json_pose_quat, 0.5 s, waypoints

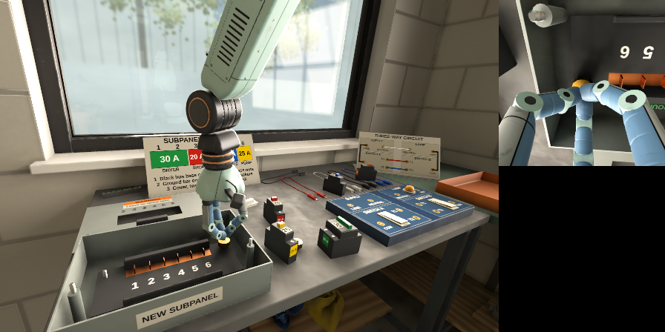R 430 141 50, 0 -8 -100, 49 87 -7, 0, tips 0 -7 144, 8 0 143, -3 5 143. Base. Camera 33 279 330, 86 -41 -30, -42 -91 5
{"arm": {"position": [0.430, 0.141, 0.050], "rotation": [0.011, 0.253, 0.967, -0.039], "gripper": 0.000, "thumb": [0.000, -0.007, 0.144], "index": [0.008, 0.000, 0.143], "middle": [-0.003, 0.005, 0.143]}, "base": [0.000, 0.000, 0.000]}

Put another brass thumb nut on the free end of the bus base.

{"arm": {"position": [0.429, 0.140, 0.099], "rotation": [0.012, 0.257, 0.965, -0.038], "gripper": 0.036, "thumb": [0.000, -0.026, 0.147], "index": [0.022, 0.013, 0.146], "middle": [-0.022, 0.013, 0.147]}}
